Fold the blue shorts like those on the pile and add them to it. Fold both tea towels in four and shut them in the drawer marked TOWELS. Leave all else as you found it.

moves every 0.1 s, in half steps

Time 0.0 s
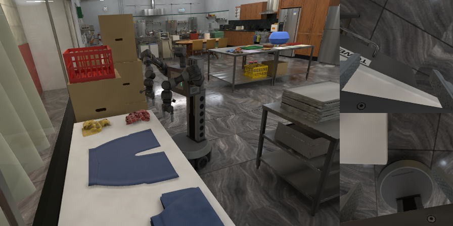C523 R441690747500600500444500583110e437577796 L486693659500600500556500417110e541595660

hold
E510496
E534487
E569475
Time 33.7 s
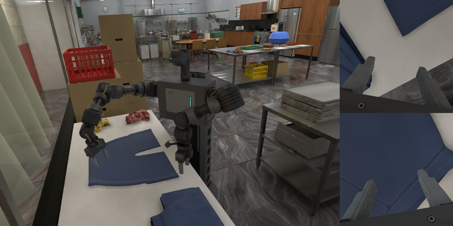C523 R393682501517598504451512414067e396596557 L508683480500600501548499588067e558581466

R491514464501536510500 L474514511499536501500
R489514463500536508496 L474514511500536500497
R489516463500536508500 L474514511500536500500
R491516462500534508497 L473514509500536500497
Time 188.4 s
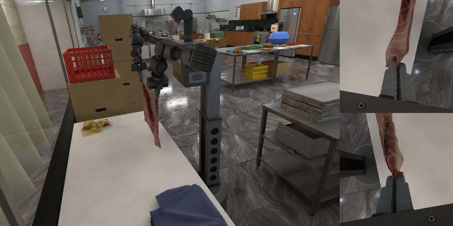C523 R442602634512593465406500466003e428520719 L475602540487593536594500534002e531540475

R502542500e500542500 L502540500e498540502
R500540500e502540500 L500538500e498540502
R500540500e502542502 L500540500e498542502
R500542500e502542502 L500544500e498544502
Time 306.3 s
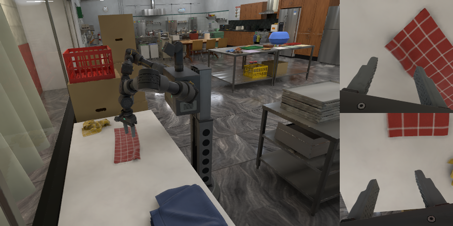C523 R407657667501600500409500458058e413566724 L429657536500600500429500570059e469564495

L500500502 B500500449
B500500442
R500500502 B500500437
L498498502 B500500431
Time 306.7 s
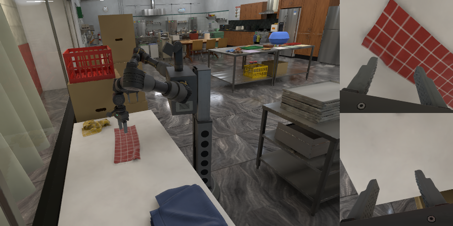C523 R414657685500600499404500472058e429566741 L415657552500600500441500581059e448564505

L500498502 B500500425
R502500502 B500500422
B500500418
L500500502 B500500416
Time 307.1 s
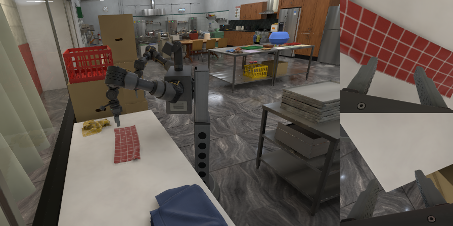C523 R428657708500600499400500494058e455566759 L401657578500600500460500592059e423564525

B499500412
B499500411
B500500412
B500500411
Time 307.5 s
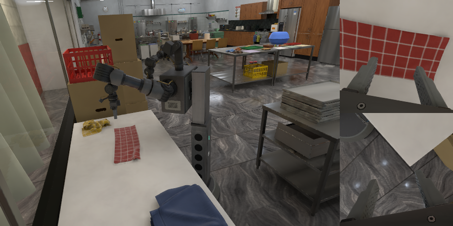C523 R451657729500600499402500519058e490566772 L391657610500600500484500599059e400564554

B500500413
B499500414
B500500416
B500500420
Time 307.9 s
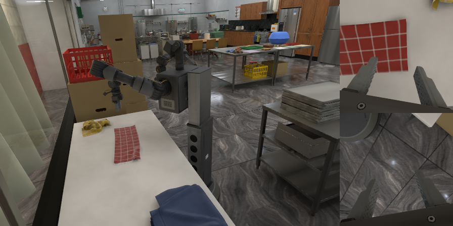C523 R477657744500600499410500543058e525566776 L390657643500600500509500600059e385564586

B500500424
L499500498 B499500429
B499500435
B500500441
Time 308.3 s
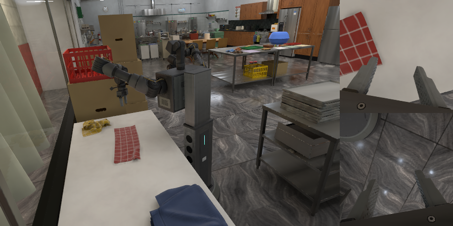C523 R502657751500600499420500560058e555566772 L396657670500600500529500596059e379564615

B500500447
R497500500 L498500499 B500500455
B500500462
B500500469
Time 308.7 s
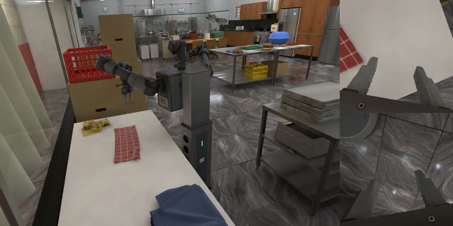C523 R518657753500600499429500570058e574566767 L402657687499600500542500591059e378564635

L499500497 B500500478
B500500487
R498500499 L499500497 B499500494
B492500498
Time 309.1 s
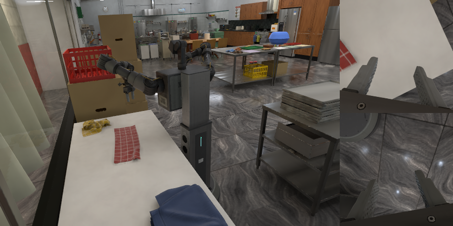C523 R524657753500600499432500574058e580566764 L405657692499600500546500589059e378564642

B481500500
B466500500
R505494491 B454500499
B444500498
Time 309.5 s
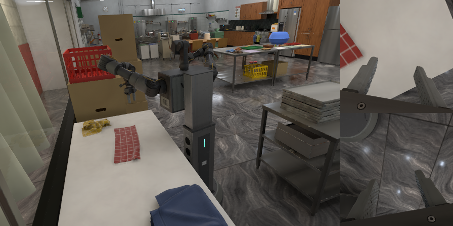C523 R529657743500600499432501573058e585566754 L411657682500600500546500589059e384564631

R503496495 L503496495 B437500498
B435500498
B435500498
B440500499
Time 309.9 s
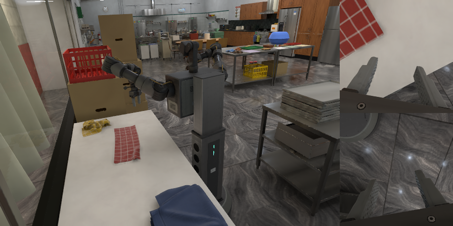C523 R543657720500600499432500574058e599566732 L425657659500600500546500589059e398564609

B448500499
B458500500
B471500500
B485500500
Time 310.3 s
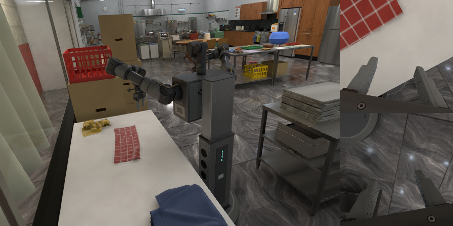C523 R553657704499600500433500574058e609566716 L434657643499600501546500589059e407564593

hold
hold
hold
hold
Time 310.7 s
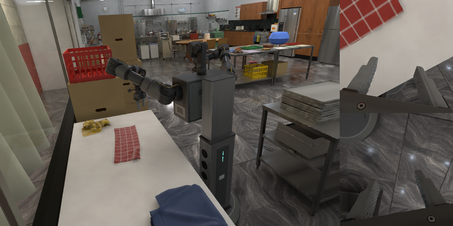C523 R553657704500600499433500574058e610566715 L434657644500600500546500589059e408564593

hold
hold
hold
hold
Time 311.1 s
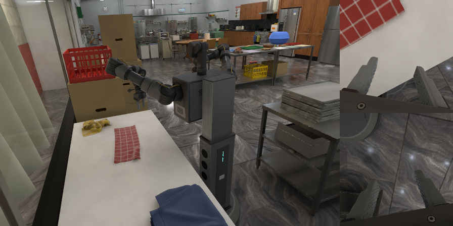C523 R553657703500600499433500574058e609566715 L434657643500600500546500589059e408564593

hold
hold
hold
E500496
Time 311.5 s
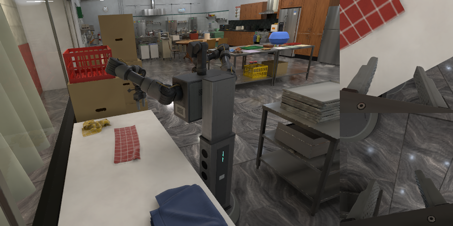C523 R553657703500600499433500574058e609566715 L434657643500600500546500589059e408564593

E500489
E500486
hold
hold
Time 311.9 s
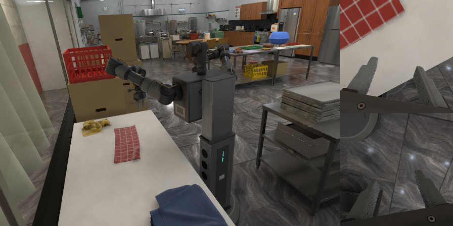C523 R553657704500600499433500574058e609566715 L434657643500600500546500589059e408564593

hold
hold
hold
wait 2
R485524498499488509500
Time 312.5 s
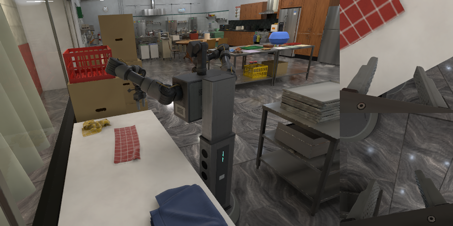C523 R553657703499600499432500574058e609566715 L434657643500600500546500589059e408564593

R472548497501476517496
R461564495500470523500
R458564496502470524493
R457562493502470524500
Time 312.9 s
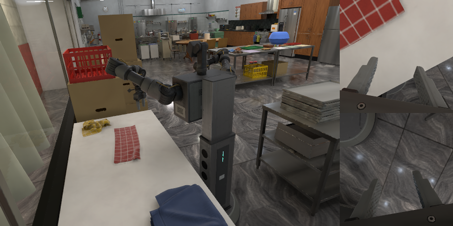C523 R545669703485599498420489559051e610576719 L434657643500600500546500589059e408564593

R457558491502470524497
R455556490502470524500e502558513
R454556491502470524497
R452556490500468523500
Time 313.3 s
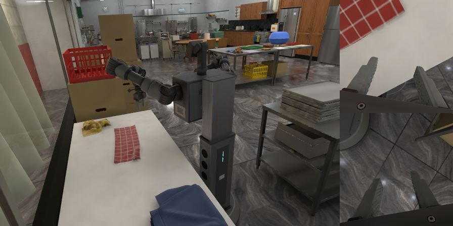C523 R536680701470595495412475541045e610588722 L434657643500600500546500589059e408564593

R451554489500468523497
R450550487502470524500
R450550487502470524500
R450548487502470524500
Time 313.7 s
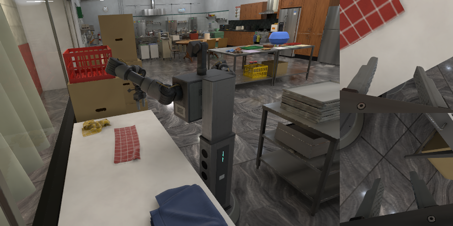C523 R526690698458590487410461522042e610601723 L434657643500600500546500589059e408564593

R448546485502472524496
R448544485503478523500
R445544486506484522500e478554498
R442542484506486522500e476554497
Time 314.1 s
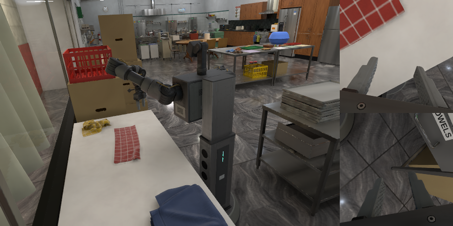C523 R516699696447583483415448508038e607612723 L434657643500600500546500589059e408564593

R440542483506488522497e473556495
R440540483506488522500e472558493
R439540482506488522500
R437538481506486522500
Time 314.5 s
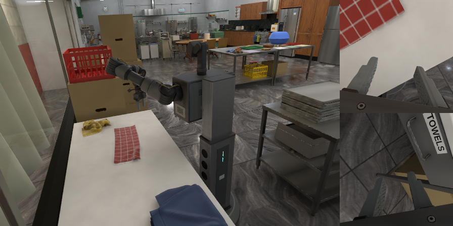C523 R504707692438576481423436499035e601623722 L434657643500600500546500589059e408564593

R435538480506486522500
R434536477506486522500
R434536477507488520496
R433534476506488522500
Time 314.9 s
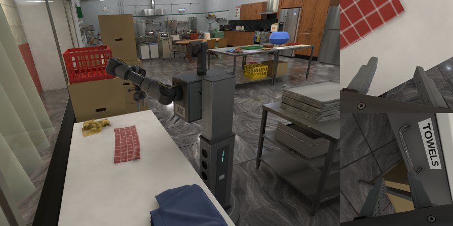C523 R491715688430567477433426489031e594635719 L434657643500600500546500589059e408564593

R432532478507488520495e451548478
R438528479505488519500e453540477
R446522482504490516500
R463518485503494511500
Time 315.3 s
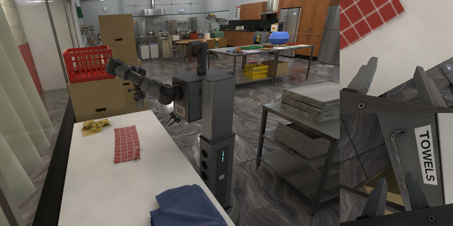C523 R480720685424559474444419482030e585643715 L434657643500600500546500589059e408564593

R474512489502496508500
R487506495
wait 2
R500498500
hold
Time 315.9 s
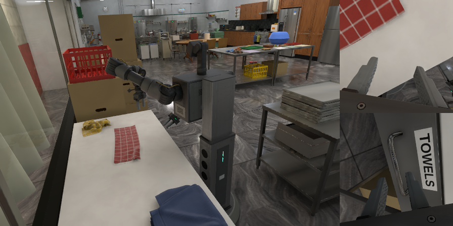C523 R477721683423557473446418481030e582646713 L434657643500600500546500589059e408564593

hold
R490504497
R481506493
R476508490
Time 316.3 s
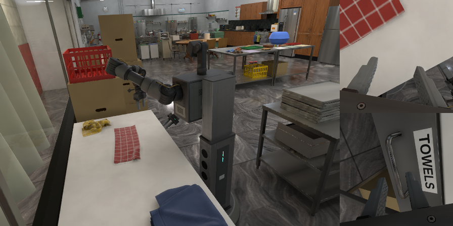C523 R475722682423557473446418481030e581646712 L434657643500600500546500589059e408564593

R476508493
R476510493
R479512492
R481514493
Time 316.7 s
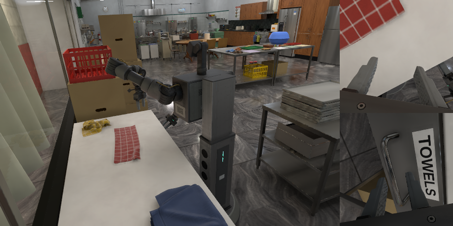C523 R470724681423557473446418481030e576648710 L434657643500600500546500589059e408564593

R482516494
R487512495
R491510495
hold
